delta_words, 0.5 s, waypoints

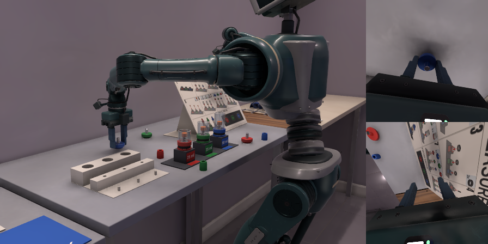R 209 189 1678, 1 100 0, -80 0 60, 54. L -234 372 1286, 0 100 0, 60 0 80, 43. Base. Camera 406, 0 22 98, 100 0 0

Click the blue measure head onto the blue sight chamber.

R right 0 L right 176 up 81 away 32 tipaway 0 close 10
